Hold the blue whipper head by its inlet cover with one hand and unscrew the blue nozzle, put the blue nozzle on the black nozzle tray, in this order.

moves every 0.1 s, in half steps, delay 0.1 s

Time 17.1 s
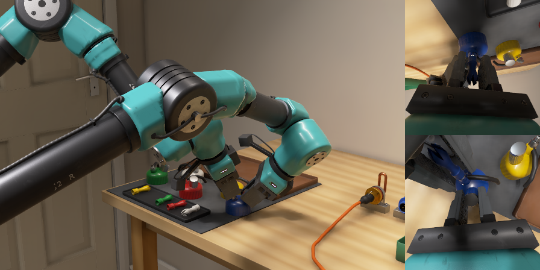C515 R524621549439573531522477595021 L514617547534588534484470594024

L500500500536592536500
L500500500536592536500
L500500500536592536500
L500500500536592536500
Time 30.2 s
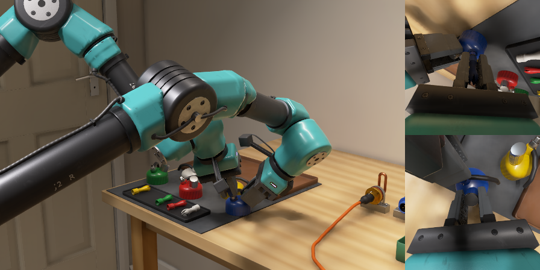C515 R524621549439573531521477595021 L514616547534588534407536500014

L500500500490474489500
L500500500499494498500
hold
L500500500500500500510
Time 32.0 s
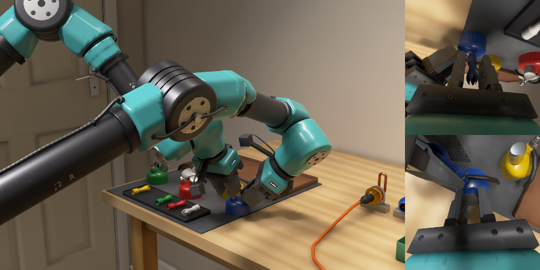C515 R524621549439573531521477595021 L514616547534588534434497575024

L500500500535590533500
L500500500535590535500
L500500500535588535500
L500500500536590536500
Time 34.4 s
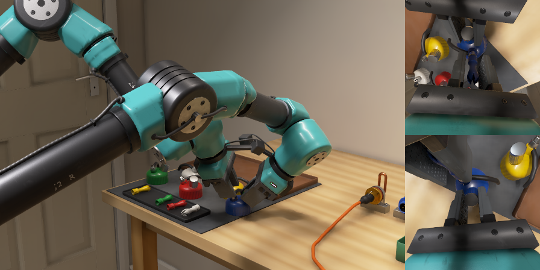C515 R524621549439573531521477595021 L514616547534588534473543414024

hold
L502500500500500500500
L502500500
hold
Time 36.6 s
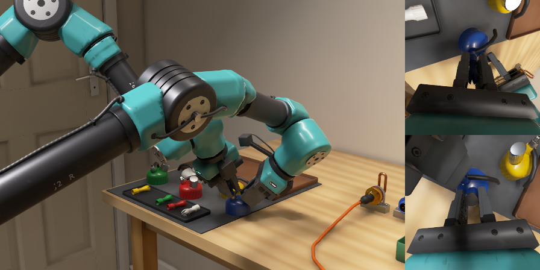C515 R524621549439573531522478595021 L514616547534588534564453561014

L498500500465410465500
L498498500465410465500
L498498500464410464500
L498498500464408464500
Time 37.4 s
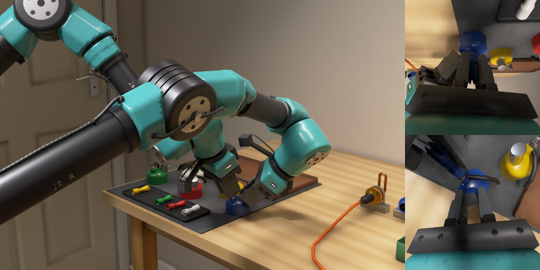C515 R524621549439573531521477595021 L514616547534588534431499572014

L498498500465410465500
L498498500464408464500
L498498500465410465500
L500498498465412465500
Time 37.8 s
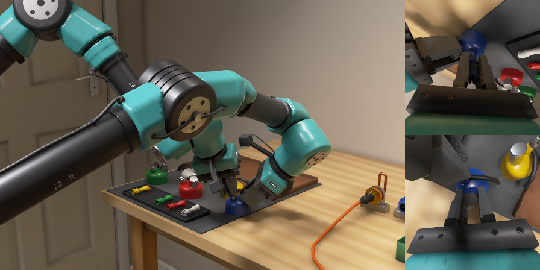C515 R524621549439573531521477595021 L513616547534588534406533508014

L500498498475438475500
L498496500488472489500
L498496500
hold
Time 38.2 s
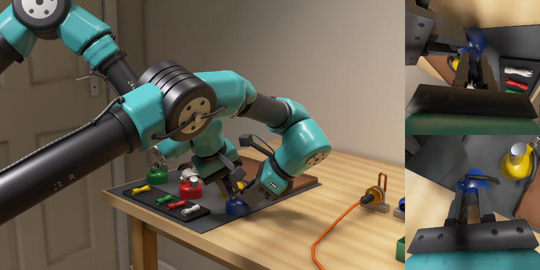C515 R524621549439573531521477595021 L513615547534588534412543478015

hold
L497492497
R500500500498500500529 L491484494
L482470491499500504500
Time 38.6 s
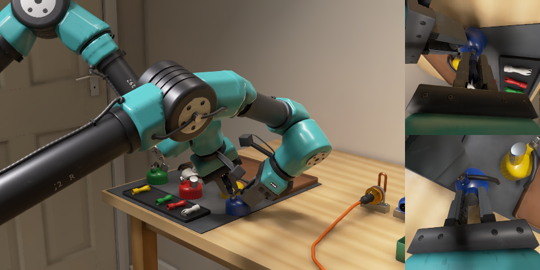C515 R524621549439573531521477595024 L512613546534588534412543478014

L470460495496500507500
R500500500 L447464514489500510500
L425478537484500515500
L415490551484500517500
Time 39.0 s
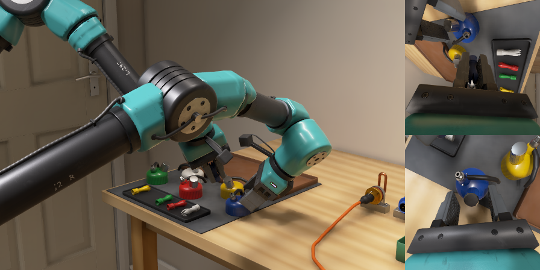C515 R524621549439573531521478595050 L501606549528592527409535476014

R502498499 L416498557483500518500
R507492498 L418502558483500518500
R514482493 L415504559483500518500
R528466486 L415506559483500518500
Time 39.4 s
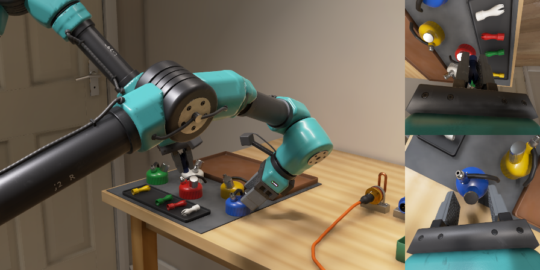C515 R526619548439573531521478595050 L483606562516598515406519472014

R540450481 L418510558483500518500
R540440481 L428532550483500518500
R533438483 L445556538484500517500
R526446486 L470566521489500512500
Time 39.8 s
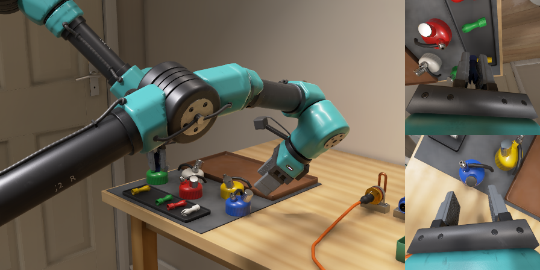C515 R534607544439573531521478595050 L468613572503600502404504471014

R521454491 L487560509494500507500
R514470493 L498544501
R507482498 L500526500
R502492499 L500512500
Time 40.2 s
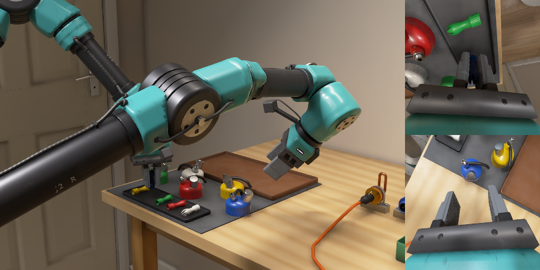C515 R537599542439573531521478595050 L466623573500600500404500471014

R500498500
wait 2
L500502500
L500508500
L500512500
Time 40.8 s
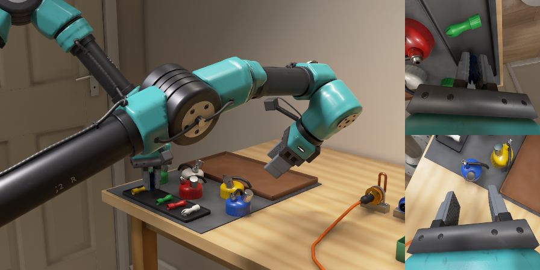C515 R537599542439573531521478595050 L466624573500600500404500471014

L500510500
L500510500
L500510502
L500508502
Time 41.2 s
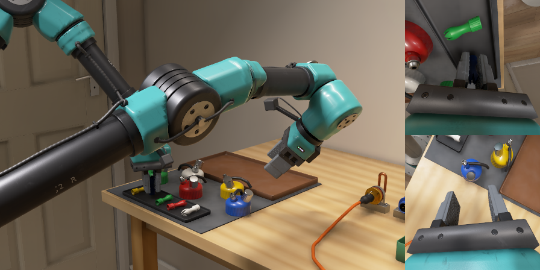C515 R537599542439573531521478595050 L466626573500600500404500471014

L500508500
L500508498
L500506498
L500506500
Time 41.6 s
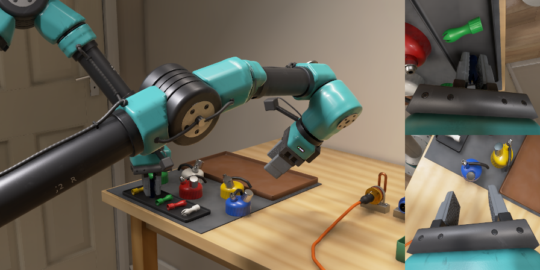C515 R537599542439573531521478595050 L466628573500600500404500471014

L500500500
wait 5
L500500500500500500520
hold
hold
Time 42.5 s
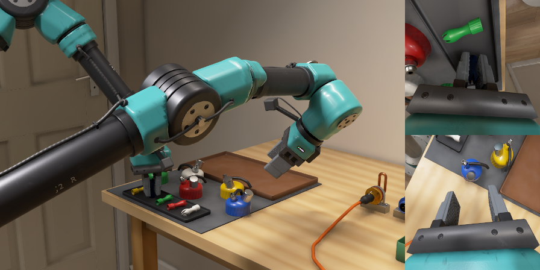C515 R537599542439573531521478595050 L466628573500600500404500471021

hold
hold
hold
L500494500
L500482500
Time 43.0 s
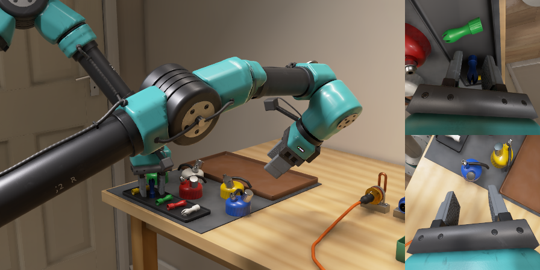C515 R537599542439573531521478595050 L466628573500600500404500471034

L500462500
L500440500
L500426500
L500422500
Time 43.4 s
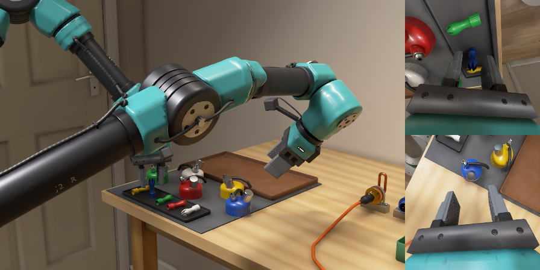C515 R537599542439573531521478595050 L466618573500600500404500471034

L500428500
L500440500
L500456500
L500472500
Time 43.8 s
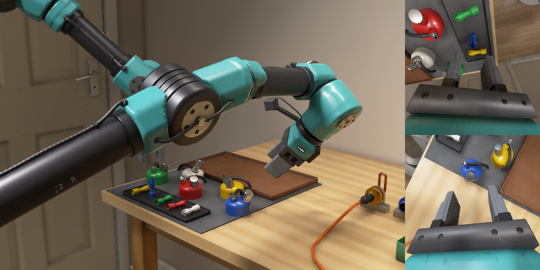C515 R537599542439573531521478595050 L466603573500600500404500471034

L500486500
hold
hold
hold
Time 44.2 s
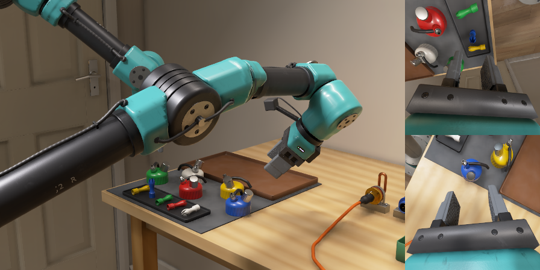C515 R537599542439573531521478595050 L466600573500600500404500471034

hold
hold
hold
hold
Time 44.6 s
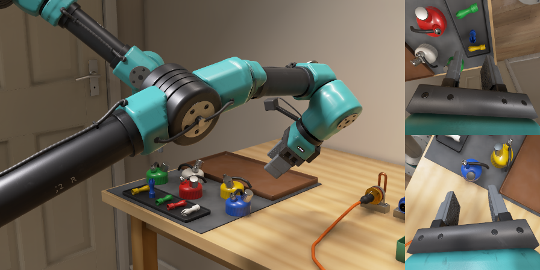C515 R537599542439573531521478595050 L466600573500600500404500471034

hold
hold
hold
hold
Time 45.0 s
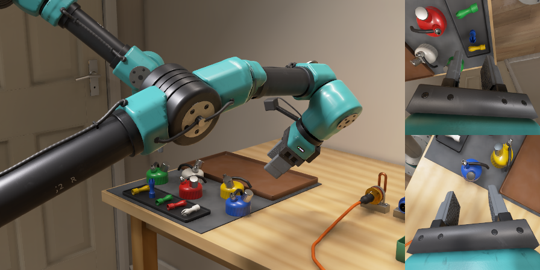C515 R537599542439573531521478595050 L466600573500600500404500471034

done
